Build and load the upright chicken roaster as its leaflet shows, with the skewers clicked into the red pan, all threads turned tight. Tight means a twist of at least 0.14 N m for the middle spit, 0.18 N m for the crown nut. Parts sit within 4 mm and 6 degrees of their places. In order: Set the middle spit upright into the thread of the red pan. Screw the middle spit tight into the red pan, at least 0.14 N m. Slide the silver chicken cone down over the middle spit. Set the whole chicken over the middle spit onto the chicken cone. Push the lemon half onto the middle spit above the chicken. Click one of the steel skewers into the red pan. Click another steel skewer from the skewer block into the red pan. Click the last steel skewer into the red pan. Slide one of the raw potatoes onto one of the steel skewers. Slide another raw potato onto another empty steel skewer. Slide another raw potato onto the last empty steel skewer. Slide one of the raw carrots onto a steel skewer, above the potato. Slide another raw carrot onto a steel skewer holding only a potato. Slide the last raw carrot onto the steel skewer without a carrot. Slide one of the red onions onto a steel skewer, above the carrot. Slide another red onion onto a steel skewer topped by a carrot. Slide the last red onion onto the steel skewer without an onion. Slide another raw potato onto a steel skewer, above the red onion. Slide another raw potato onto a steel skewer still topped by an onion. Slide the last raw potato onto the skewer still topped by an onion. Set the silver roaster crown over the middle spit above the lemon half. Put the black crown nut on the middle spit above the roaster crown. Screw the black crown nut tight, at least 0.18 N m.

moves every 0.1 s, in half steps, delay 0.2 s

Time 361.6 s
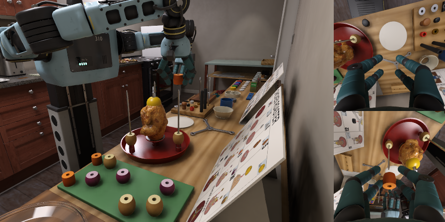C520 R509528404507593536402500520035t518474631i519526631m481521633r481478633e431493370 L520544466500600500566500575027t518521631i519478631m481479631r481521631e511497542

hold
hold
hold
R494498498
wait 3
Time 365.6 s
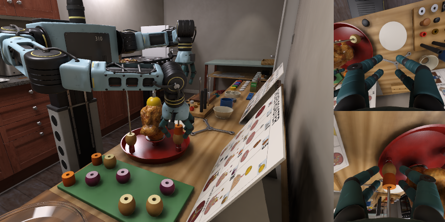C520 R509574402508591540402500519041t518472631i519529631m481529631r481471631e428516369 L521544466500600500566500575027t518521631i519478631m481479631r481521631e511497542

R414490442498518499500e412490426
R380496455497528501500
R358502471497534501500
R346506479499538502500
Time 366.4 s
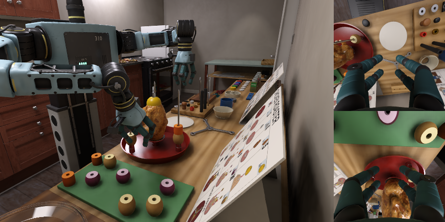C520 R471573389520592532413502550041t518472631i519529631m481529631r481471631e387513348 L520544466500600500566500575027t518521631i519478631m481479631r481521631e511497542

R350510485501538504500
R369514487499532504500
R395520490499526504500
R430522494499516504500
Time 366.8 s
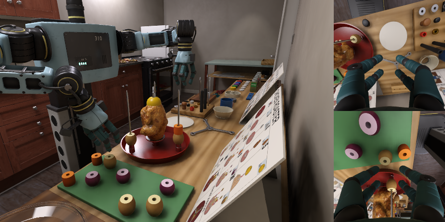C520 R446575386526593527426501568041t518472631i519529631m481529631r481471631e360509349 L520544466500600500566500575027t518521631i519478631m481479631r481521631e511497542

R461516497501510503500
R481510500
R492504499
hold
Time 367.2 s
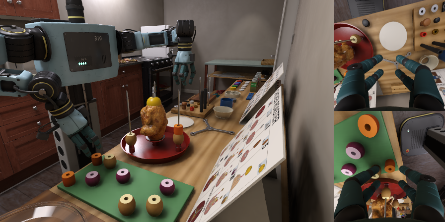C520 R437578385527593525432500573041t518472631i519529631m481529631r481471631e351507353 L520544466500600500566500575027t518521631i519478631m481479631r481521631e511497541

hold
hold
hold
hold
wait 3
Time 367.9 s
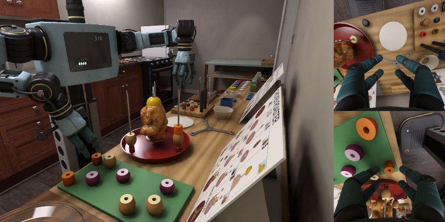C520 R437578385527593525432500573041t518472631i519529631m481529631r481471631e350507353 L520544466500600500566500575027t518521631i519478631m481479631r481521631e511497541

R501500504
hold
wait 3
R497526501
R497554501497500501500
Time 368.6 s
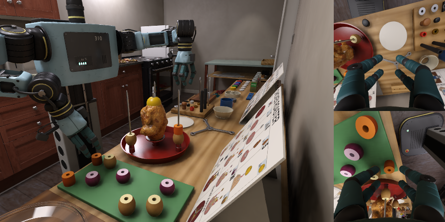C520 R437578385526593525432500573041t518472631i519529631m481529631r481471631e351507353 L520544466500600500566500575027t518521631i519478631m481479631r481521631e511497541

R496568501
R497562501
R497540501
hold
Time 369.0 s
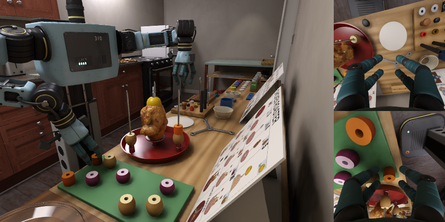C520 R437588385526594524432500573041t518472631i519529631m481529631r481471631e353510352 L520544466500600500566500575027t518521631i519478631m481479631r481521631e511497541

R497504501
hold
hold
Rt500503500i500497500m500496501r500504501
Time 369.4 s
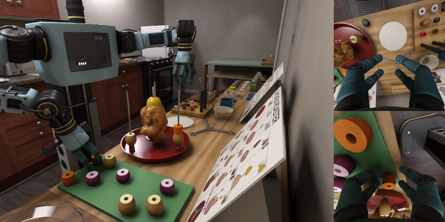C520 R437590385526594524432500573041t518472631i519529631m481529631r481471631e354511352 L520544466500600500566500575027t518521631i519478631m481479631r481521631e511497541

hold
Rr500504500
Rm500495500r500505500
Rm500495499r500505499
Rm500495499r500505500
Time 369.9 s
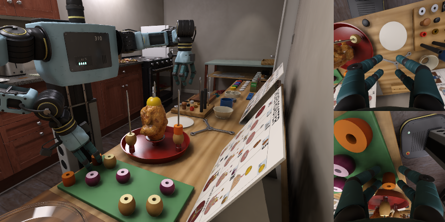C520 R437590385526594524432500573036t518474631i519526631m481525632r481475632e354511352 L520544466500600500566500575027t518521631i519478631m481479631r481521631e511497541

Rm500495499r500505499
hold
hold
R499468502
R501434504
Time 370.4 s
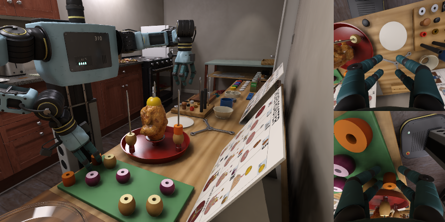C520 R437590385526594524432500573035t518474631i519526631m481522632r481479632e354511352 L520544466500600500566500575027t518521631i519478631m481479631r481521631e511497541

R507400509
R516384514
R525374519
R530366523e526474486
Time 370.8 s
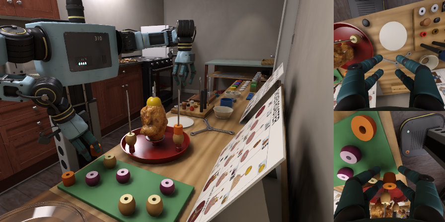C520 R438576386526594523432501574035t518475631i519526631m481522632r481479632e352508352 L520544466500600500566500575027t518521631i519478631m481479631r481521631e511497541

R531362526503500499500e538470484
R535358527
R536360530
R541362534
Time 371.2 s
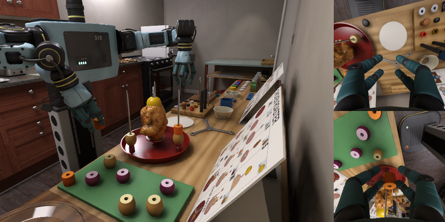C520 R444553390527593524432501574035t518475631i519526631m481522632r481479632e357503350 L520544466500600500566500575027t518521631i519478631m481479631r481521631e511497541

R556378545
R572398555
R577434559
R570468555e603476503
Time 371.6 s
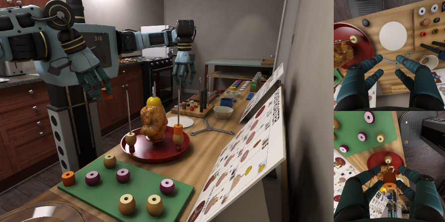C520 R453532396526593524432500573035t518475631i519526631m481522632r481479632e373498347 L520544466500600500566500575027t518521631i519478631m481479631r481521631e511497541

R548490538
R526498522
hold
hold
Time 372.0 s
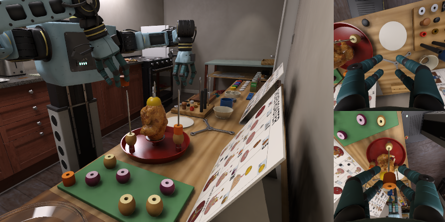C520 R463528404526594524432500573035t518475631i519526631m481522632r481479632e388495347 L521544466500600500566500575027t518521631i519478631m481479631r481521631e511497542

hold
hold
hold
hold
R497498501
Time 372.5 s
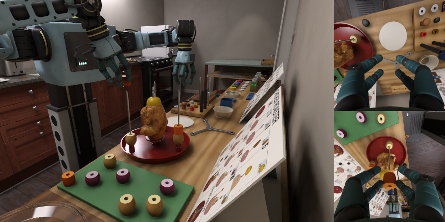C520 R463528404526593524432500573035t518475631i519526631m481522632r481479632e388495347 L520544466500600500566500575027t518521631i519478631m481479631r481521631e511497542

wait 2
R498518499
R499536497
R499546497
R498544499
R497544501501502498500
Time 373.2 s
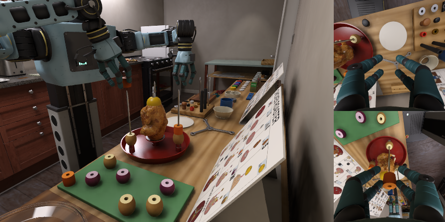C520 R463532404526593524432500573035t518475631i519526631m481522632r481479632e387497347 L520544466500600500566500575027t518521631i519478631m481479631r481521631e511497542

R496550501
R496564501504500495500
R496580499505500493500
R498598499505500493500
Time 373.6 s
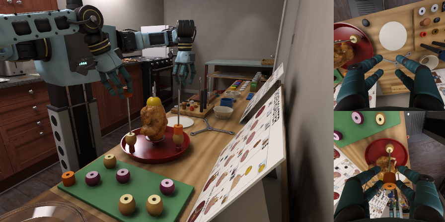C520 R463540404527593525433500574035t518475631i519526631m481522632r481479632e386501346 L520544466500600500566500575027t518521631i519478631m481479631r481521631e511497542

R497608501504500495500e483538500
R497614501
R497612501
R496594501
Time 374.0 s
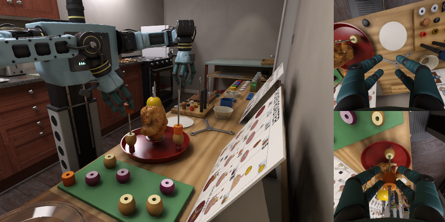C520 R463557404530591527432500574035t518475631i519526631m481522632r481479632e383508347 L520544466500600500566500575027t518521631i519478631m481479631r481521631e511497542

R496570501
R496540501
hold
hold
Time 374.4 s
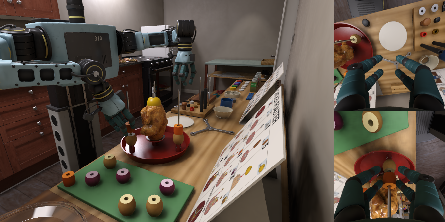C520 R463573404530591528432500574035t518475631i519526631m481522632r481479632e382513347 L520544466500600500566500575027t518521631i519478631m481479631r481521631e511497542

hold
Rm500497499r500503499
Rm500499500r500501500
Rt500499500i500501500m500501500r500499500
R498498499t500496500i500504500m500503500r500497500
Rt500494500i500506500m500505500r500495500
Rt500497500i500503500m500508499r500491499
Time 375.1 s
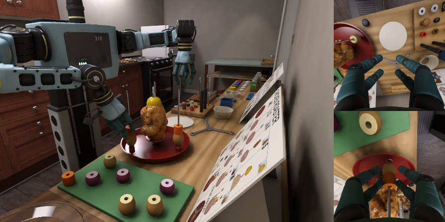C520 R463574404530591528433500574036t518474631i519526631m481523632r481478632e382513347 L520544466500600500566500575027t518521631i519478631m481479631r481521631e511497542

Rm500506499r500494499
hold
Rm500501500
hold
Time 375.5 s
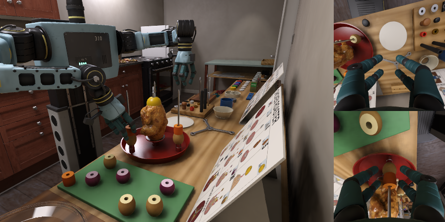C520 R463574404530591527433500574044t518470631i519530631m481530631r481470631e382513347 L520544466500600500566500575027t518521631i519478631m481479631r481521631e511497542

R495498496500502500500
R478492473500510500500
R461484448500522500500
R465484430500552500500
R481488428499580502500
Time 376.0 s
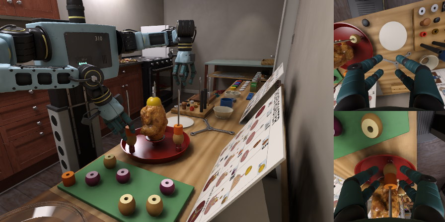C520 R460573400532591526436500577044t518470631i519530631m481530631r481470631e377512347 L521544466500600500566500575027t518521631i519478631m481479631r481521631e511497542

R491494431499602502500
R489498437499610502500
R476500441499614502500
R468498442499614502500e494496500
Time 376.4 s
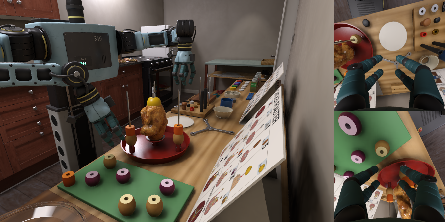C520 R458571387539592506484500599044t518470631i519530631m481530631r481470631e369511348 L520544466500600500566500575027t518521631i519478631m481479631r481521631e511497541

R458498445501614503500e498496499
R454498445502614501500
R448500450502616501500
R447502453501616503500
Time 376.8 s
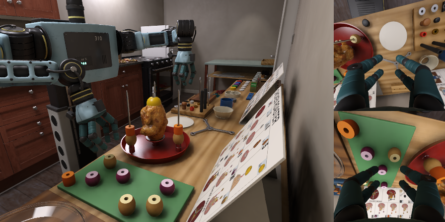C520 R451571377534592482549499587044t518470631i519530631m481530631r481470631e368511348 L520544466500600500566500575027t518521631i519478631m481479631r481521631e511497542

R444504461501614503500
R443508469501614503500
R438512482502614501500
R438518495502610501500
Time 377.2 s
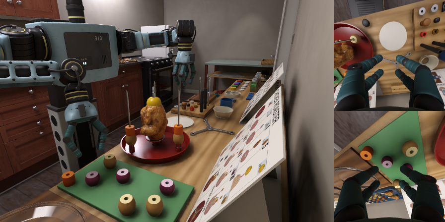C520 R442572369514593466593499537044t518470631i519530631m481530631r481470631e369513348 L520544466500600500566500575027t518521631i519478631m481479631r481521631e511497542

R446526504502592501500
R457530508502570501500
R472524507500544500500
R483516505500524500500
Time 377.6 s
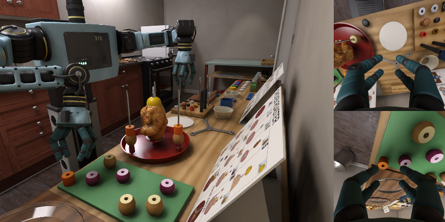C520 R432576368494593465598499481044t518470631i519530631m481530631r481470631e370516349 L520544466500600500566500575027t518521631i519478631m481479631r481521631e511497542

hold
hold
R497500501
hold
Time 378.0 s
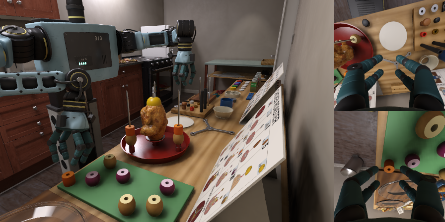C520 R430578369490593466596500471044t518470631i519530631m481530631r481470631e370517349 L520544466500600500566500575027t518521631i519478631m481479631r481521631e511497542

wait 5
R501528503499504502500e513504498
R504556501501506503500
R504570501
R499564502500504500500
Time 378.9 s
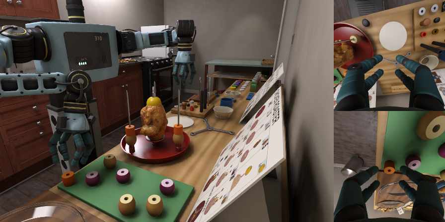C520 R430582369488593466595500469044t518470631i519530631m481530631r481470631e372518349 L520544466500600500566500575027t518521631i519478631m481479631r481521631e511497542

R497540501
hold
hold
R499500502
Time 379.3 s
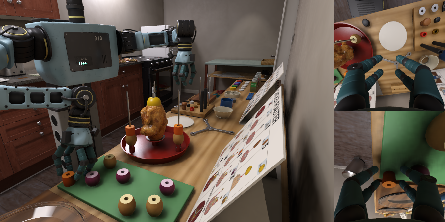C520 R430590369487593466594501467044t518470631i519530631m481530631r481470631e373521350 L520544466500600500566500575027t518521631i519478631m481479631r481521631e511497542

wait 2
Rt500504500i500496500m500497501r500503501
hold
Ri500496500m500496500r500503501
Rm500495500r500504500
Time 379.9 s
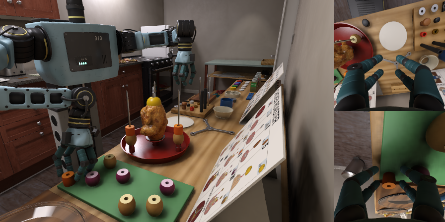C520 R431590369488593466594501467040t518472631i519528631m481529632r481471631e373521350 L520544466500600500566500575027t518521631i519478631m481479631r481521631e511497542

Rt500501500m500495500r500505500
Rm500495500r500505500
Rm500495500r500505500
Rm500495500r500505500
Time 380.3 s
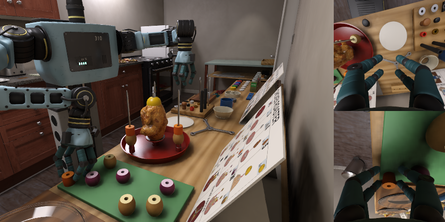C520 R431590369488593466594501467035t518474631i519526631m481524632r481476632e373521350 L520544466500600500566500575027t518521631i519478631m481479631r481521631e511497542

Rm500495499r500505499
Rm500494499r500505499
Rr500505499
hold
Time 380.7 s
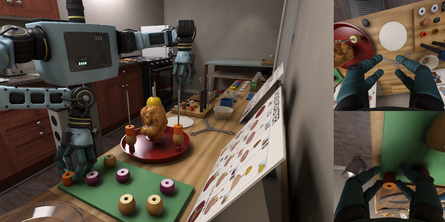C520 R431590369488593466594501467035t518475631i519526631m481521632r481478632e373521350 L520544466500600500566500575027t518521631i519478631m481479631r481521631e511497542

Rm500495499
hold
R499480502500498500500
R502446505500496500500
R510410519501490498500
R523388538500482500500
R534378559500470500500e559468489
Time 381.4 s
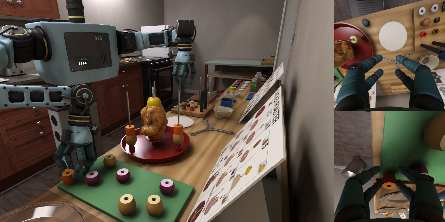C520 R431585370488593466595500469035t518475631i519525631m481521632r481478632e373519349 L520544466500600500566500575027t518521631i519478631m481479631r481521631e511497542

R546374574500462500500e592448492
R553372583500456500500e608414494
R555370585499456502500e616388503
R554370587499454502500e610364520
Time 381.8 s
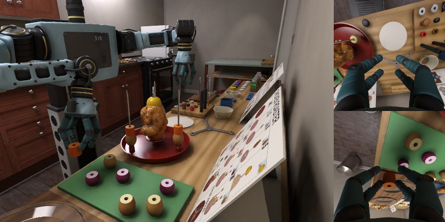C520 R438565379495594465599500486035t518475631i519525631m481521632r481478632e386511347 L520544466500600500566500575027t518521631i519478631m481479631r481521631e511497541

R554370587499454502500e592346535
R555372590500454500500e573338551
R558374593500454500500e565358563
R563390603500452500500e571396570
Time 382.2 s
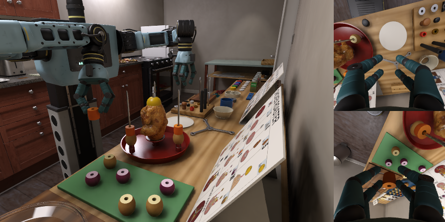C520 R448543394504593464599500513035t518475631i519525631m481521632r481478632e403487352 L521544466500600500566500575027t518521631i519478631m481479631r481521631e511497541

R572416615502450501500e583434576
R581448624502448501500e595462585
R587480633503450499500e599482592
R589504638501450498500
